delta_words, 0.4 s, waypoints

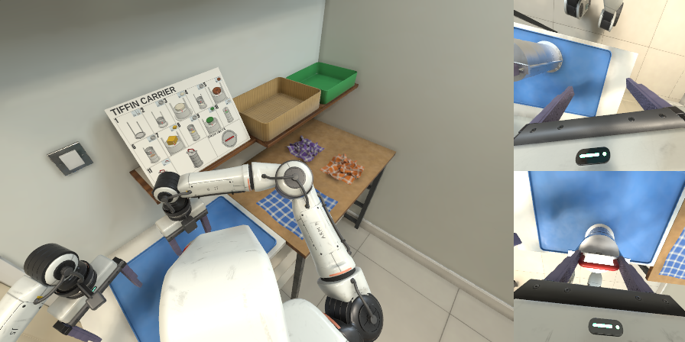R -225 667 376, 4 100 -4, 71 0 70, 90. L -397 662 198, 1 100 0, -40 0 -92, 128. Base. Camera 900, -3 69 73, 100 5 0

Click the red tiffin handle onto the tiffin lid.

R right 0 open 15 L right 0 B500500500
